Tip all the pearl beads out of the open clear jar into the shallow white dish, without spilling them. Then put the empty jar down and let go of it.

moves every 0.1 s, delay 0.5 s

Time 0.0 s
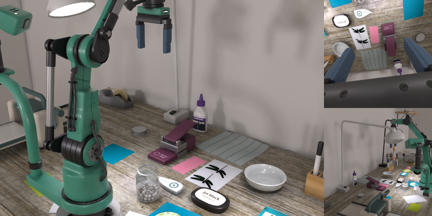C522 R495548472500600500426500567076

hold
R500504499501504499500
R499511498502511498500
R498520496503519497500
R498528494504526495500
R497532492504530494500
R497532492503530493500
R498533492502531492500
R498532492502531492500
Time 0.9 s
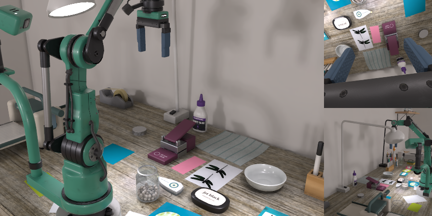C522 R495551471502600502434500575076

R497532491501531493500
R497532491500531493500
R497532491499531493500
R497532490498531492500
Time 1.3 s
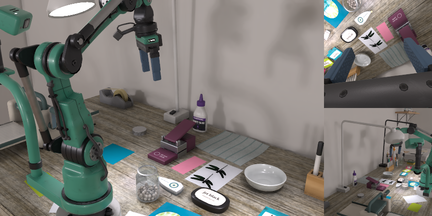C522 R494565468513599503472501596076

R497531490497531493500
R496531490497531493500
R495532489496531494500
R495532489495531494500
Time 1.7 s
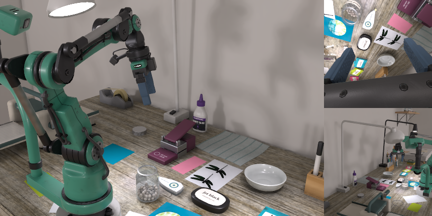C522 R493579464525597495518500598076

R495531490495531495500
R494531490494531496500
R495528491494527497500
R496522493495521497500
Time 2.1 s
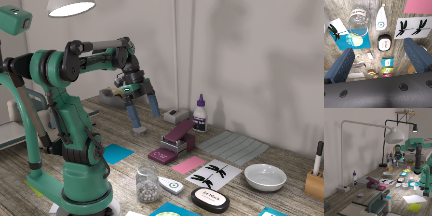C522 R491593460529593478560500580076

R497513495497513498500
R499505498499505500500
R500501500
hold
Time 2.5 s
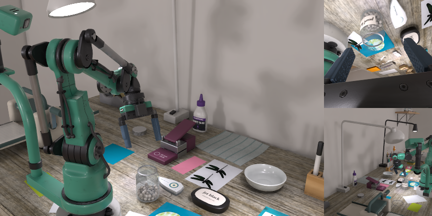C522 R489607455521588458589500546076

hold
R501504497500497500500
R502512492498493499500
R504519488497492498500
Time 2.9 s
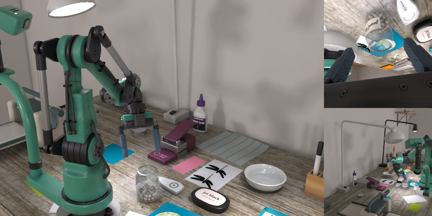C522 R488611453515586452595500531076

R506524485497494498500
R506523485497497499500
R506520488
R505517490499500500500
R503513492
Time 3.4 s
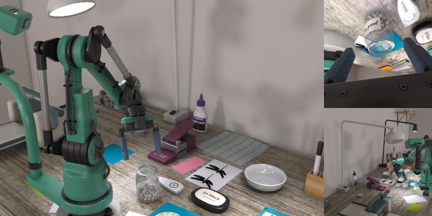C522 R488614452518586452594500535076

R502508495
hold
hold
R500500500500500500495
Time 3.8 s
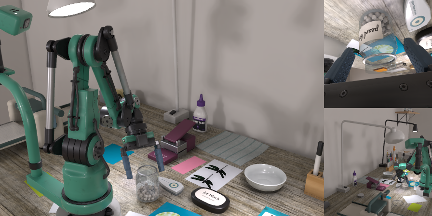C522 R491624446522583450591500541076

hold
hold
hold
R500500500500500500495
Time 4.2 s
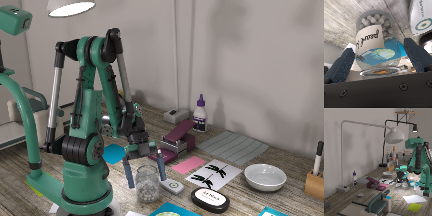C522 R492627443522583449591500541076

hold
R500500500500500500495
hold
R500500500500500500495
hold
R500500500500500500495
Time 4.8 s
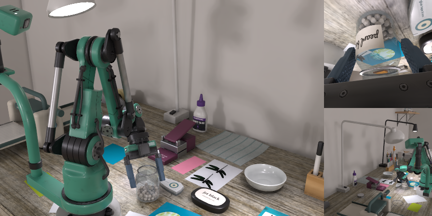C522 R492627443522583449591500541068

hold
hold
R500497500
R500493500
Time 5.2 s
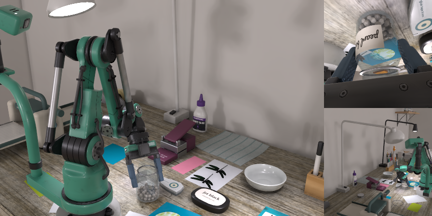C522 R492627443522583449591500541060

R500486500
R500479501
R500476500
R500478499
R500484499
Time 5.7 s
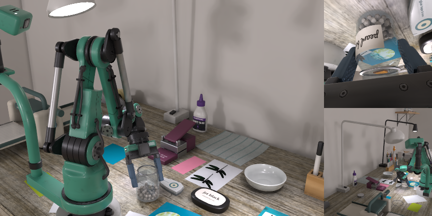C522 R492627443522583449591500541060

R500493500
hold
hold
R502500501
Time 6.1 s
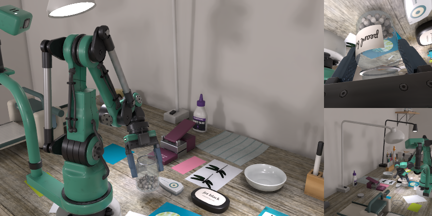C522 R492619444522583449591500541060

R509497503503502500500
R519494506506505500500
R532492511509507500500
R544491515512509500500
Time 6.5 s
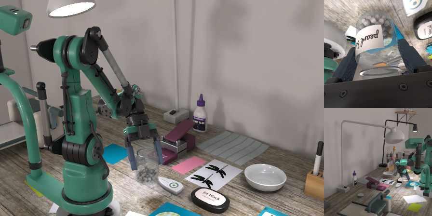C522 R492615444522583449591500541060

R551491517513510499500
R554492518513510498500
R554494518512510497500
R554495518512510497500
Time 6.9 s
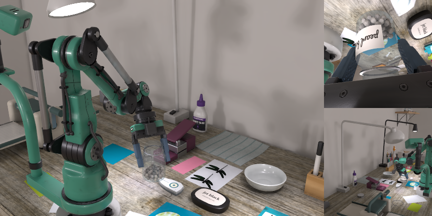C522 R497613445520586453593498536060

R555496518513510497500
R556497519513509497500
R556498519513509496500
R555499519513510496500
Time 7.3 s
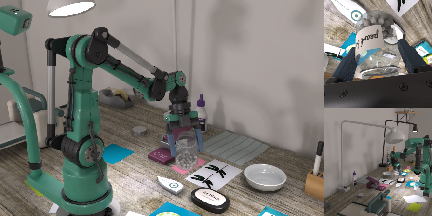C522 R519610452515593468597491521059

R556501519513511495500
R556502519513511495500
R552503518512510494500
R545504516511509494500
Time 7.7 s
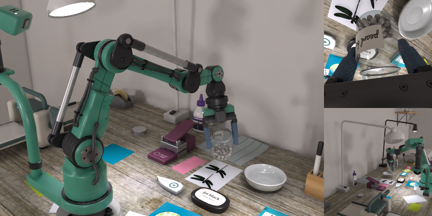C522 R543608460515597483599485504059

R533505512509507495500
R521504508506504497500
R511502505503502498500
R504501502
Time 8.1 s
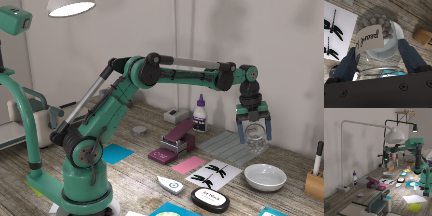C522 R567608467520598498597480485059

hold
hold
hold
hold
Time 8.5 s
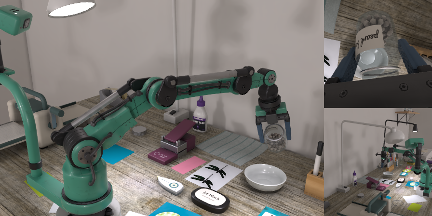C522 R579610471526596507594476475059

hold
hold
R501503502507501498500
R501508504514502495500
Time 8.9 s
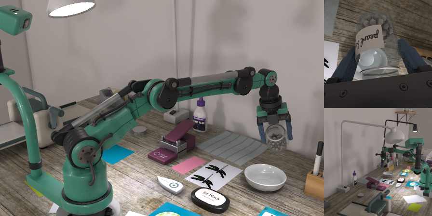C522 R580610471527596507593475474059

R501511504519503494500
R501512504523503493500
R500512503524502493500
R499512502524502493500
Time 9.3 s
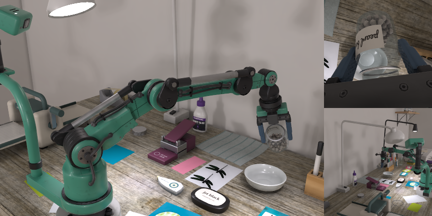C522 R580610471527596508593475474059

R499511501524502493500
R500510500524501492500
R499507500523500493500
R499504499521500494500
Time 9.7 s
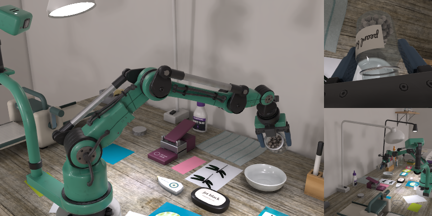C522 R580615473538586534590476463059

R499501498519500494500
R498499498518500495500
R498498498516500495500
R499498498513499496500
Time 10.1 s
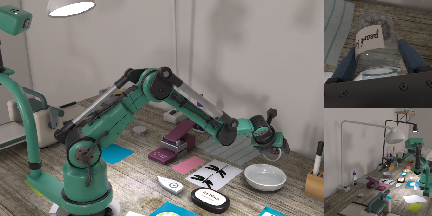C522 R580620473547564561586481453059

R499498498511499497500
R498498498510499497500
R498498498509499497500
R499498498508499497500
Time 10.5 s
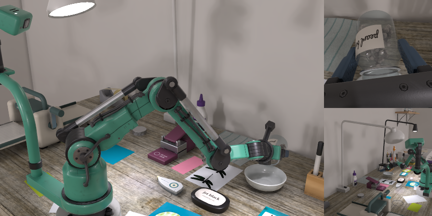C522 R579620473552540575585487448059

R499497498508499498500
R499497498508500498500
R499497498507500498500
R499497498507499497500
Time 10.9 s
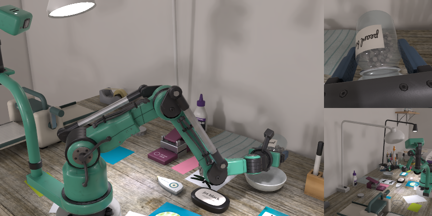C522 R578620472553524581585491448059

R499496498507499497500
R499496498507499498500
R498496499508499498500
R498496498508499497500
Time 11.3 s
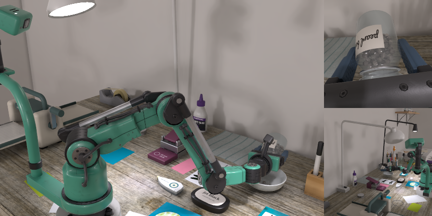C522 R578618471553513584585494447059

R499495498507499497500
R499495498507499498500
R499494498507499498500
R498493498507499497500
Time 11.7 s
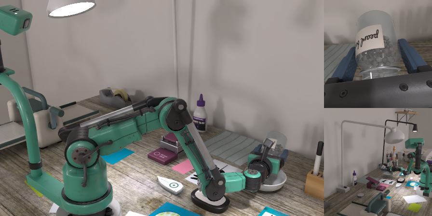C522 R578617470552502585585496448059

R498492498508499497500
R499490497507499497500
R499488497507499497500
R499488498507500496500
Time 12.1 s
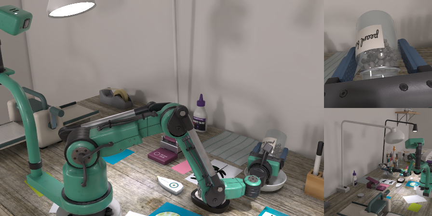C522 R577615469551490586586499449059

R499488498507500496500
R499488498507500496500
R499488498507500496500
R499488498507500496500
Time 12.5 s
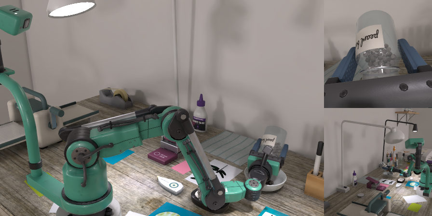C522 R576611468549479585587500450059

R498488498506500496500
R498490498506500497500
R499494499
hold
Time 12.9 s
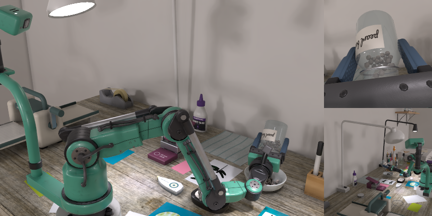C522 R576606467547467582587500450059

hold
hold
hold
hold
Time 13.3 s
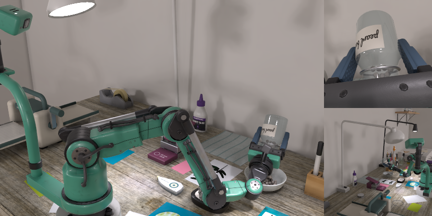C522 R575601466545458579587500450059

hold
hold
R498499500495498502500
R494498499489495505500
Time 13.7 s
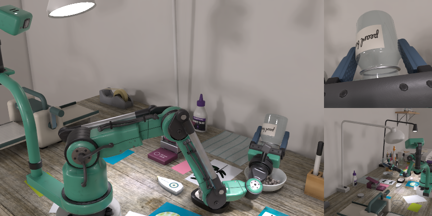C522 R575601466545458579587500450059

R485497498481492509500
R476498497476491511500
R469500494472490512500
R465502493471489511500
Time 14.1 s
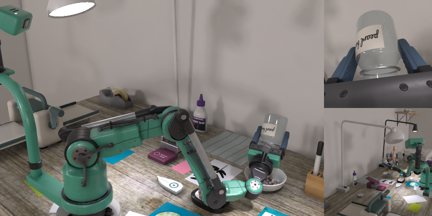C522 R575601466545458579587500451059

R462502492471488509500
R458503490469488509500
R458503489469489507500
R457504489469489506500
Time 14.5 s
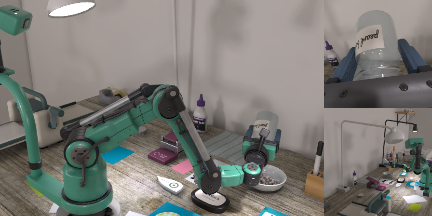C522 R567600465539490592592500461059

R457504489469488505500
R457504488468488503500
R459504488469489501500
R459504487469489501500
